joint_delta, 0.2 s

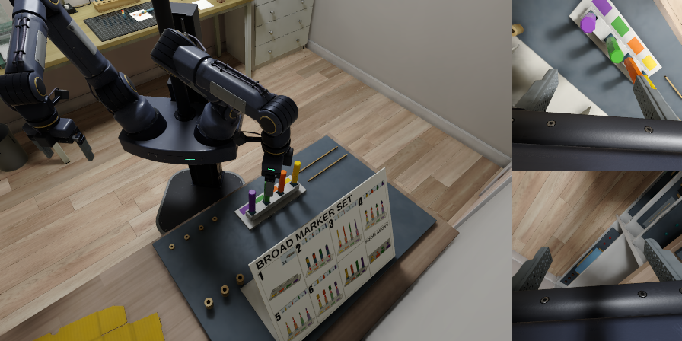R joints -29 8 -16 101 -18 77 18, 390 -201 1077, 0 0 -100, 0 100 0, 110. L joints -45 48 -106 91 36 85 27, 407 376 1068, 0 0 -100, -100 10 0, 90. Torso joints 496. Base. Camera 905 366 1726, -62 -4 -78, -9 100 2

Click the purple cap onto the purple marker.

R500500500499500501500500 L565457507443475522467500 T499 B500500500
